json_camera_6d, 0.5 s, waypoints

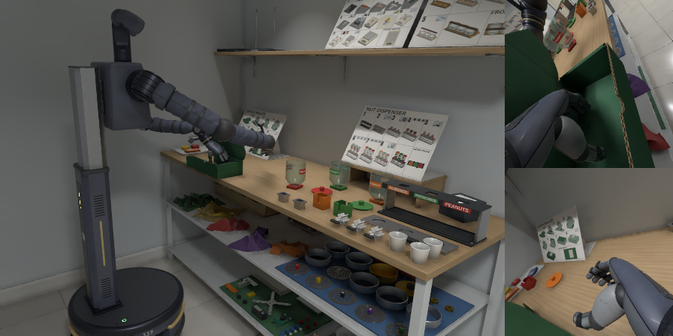R 23 -99 2031, -62 27 74, 73 -16 67, 64, tips 15 7 124, 21 86 125, 4 86 125, -12 87 122, -27 88 109. L -186 -11 2099, 8 91 41, -87 -14 48, 74, tips 15 -3 125, 21 -92 126, 4 -92 125, -12 -92 122, -27 -94 108. Base. Camera 1354, 2 -96 -26
{"right": {"position": [0.023, -0.099, 2.031], "rotation": [-0.303, -0.948, 0.095, 0.726, -0.165, 0.668], "gripper": 0.064, "thumb": [0.015, 0.007, 0.124], "index": [0.021, 0.086, 0.125], "middle": [0.004, 0.086, 0.125], "ring": [-0.012, 0.087, 0.122], "little": [-0.027, 0.088, 0.109]}, "left": {"position": [-0.186, -0.011, 2.099], "rotation": [-0.493, 0.396, -0.775, -0.866, -0.138, 0.480], "gripper": 0.074, "thumb": [0.015, -0.003, 0.125], "index": [0.021, -0.092, 0.126], "middle": [0.004, -0.092, 0.125], "ring": [-0.012, -0.092, 0.122], "little": [-0.027, -0.094, 0.108]}, "base": [0.000, 0.000, 0.000]}

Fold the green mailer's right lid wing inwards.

{"right": {"position": [0.023, -0.098, 2.031], "rotation": [-0.303, -0.948, 0.095, 0.726, -0.165, 0.668], "gripper": 0.064, "thumb": [0.015, 0.007, 0.124], "index": [0.021, 0.086, 0.125], "middle": [0.004, 0.087, 0.125], "ring": [-0.012, 0.087, 0.122], "little": [-0.027, 0.089, 0.109]}, "left": {"position": [-0.181, -0.006, 2.108], "rotation": [-0.722, 0.391, -0.570, -0.672, -0.204, 0.712], "gripper": 0.075, "thumb": [0.015, -0.003, 0.124], "index": [0.021, -0.091, 0.126], "middle": [0.004, -0.093, 0.125], "ring": [-0.012, -0.092, 0.122], "little": [-0.027, -0.094, 0.108]}, "base": [0.000, 0.000, 0.000]}
